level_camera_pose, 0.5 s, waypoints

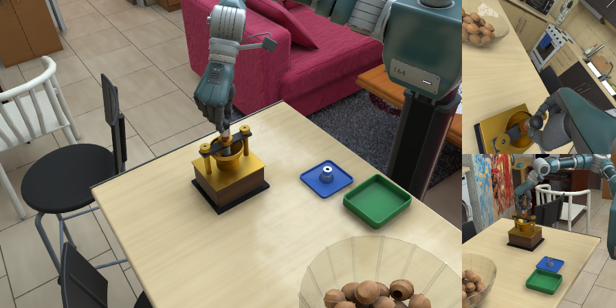R -58 587 751, 0 100 2, -37 2 -93, 10, tips 17 29 124, 16 63 125, 6 44 64, -10 41 57, -21 41 52. Camera 796, -5 67 74, 100 7 0
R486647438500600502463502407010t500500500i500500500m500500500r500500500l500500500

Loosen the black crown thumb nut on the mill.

R485647437500600501556501417000t498516495i501486496m500501499r499501499l500500499
